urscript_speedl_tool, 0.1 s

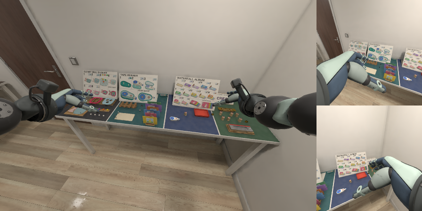R 258 243 343, -37 64 67, 82 -12 57, 81, tips 13 -10 103, 18 89 104, 3 90 105, -11 90 102. L -227 220 293, 60 64 48, 56 8 -82, 60, tips 13 11 103, 13 -89 104, 5 -36 66, -9 -33 59. Base. Camera 707, 0 63 78, 100 0 0

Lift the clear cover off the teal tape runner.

speedl(in_tool([0.000, 0.000, 0.000, 0.00, 0.00, 0.00]), a=5) # right
rq_move(0) # right
set_thumb([0.000, 0.000, 0.000]) # right
set_index([0.000, 0.000, 0.000]) # right
set_middle([0.000, -0.010, 0.000]) # right
set_ring([0.000, 0.000, 0.000]) # right
speedl(in_tool([0.000, 0.000, 0.000, 0.00, 0.00, 0.00]), a=5) # left
rq_move(62) # left
set_thumb([0.000, 0.000, 0.000]) # left
set_index([0.000, 0.000, 0.000]) # left
set_middle([0.000, 0.000, 0.000]) # left
set_ring([0.000, 0.000, 0.000]) # left
set_base([0.000, 0.000, 0.00])
